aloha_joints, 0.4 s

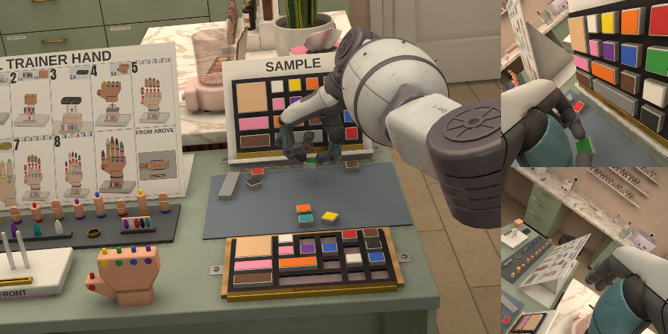R joints 119 54 -54 113 -103 105 -129, 647 -250 466, 0 0 -100, 100 0 0, 119, tips 21 -14 152, 30 130 154, 6 130 155. L joints 95 30 -88 117 37 -75 69, 638 -77 4, 1 0 -100, -93 36 -1, 8, tips 24 -37 133, 26 -76 135, 9 -55 84. Torso joints 472. Camera 718 1156 628, 2 -89 -45, -100 2 -10
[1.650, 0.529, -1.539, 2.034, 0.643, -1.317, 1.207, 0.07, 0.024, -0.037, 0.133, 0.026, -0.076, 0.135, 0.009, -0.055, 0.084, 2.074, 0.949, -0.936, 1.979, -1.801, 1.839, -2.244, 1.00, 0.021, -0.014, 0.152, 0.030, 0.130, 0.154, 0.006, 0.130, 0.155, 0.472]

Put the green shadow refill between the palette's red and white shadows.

[1.694, 0.732, -1.568, 2.088, 0.824, -1.033, 0.839, 0.00, 0.024, -0.039, 0.132, 0.026, -0.073, 0.134, 0.009, -0.054, 0.084, 2.078, 0.948, -0.935, 1.978, -1.800, 1.841, -2.245, 1.00, 0.021, -0.014, 0.152, 0.030, 0.130, 0.154, 0.006, 0.130, 0.155, 0.471]
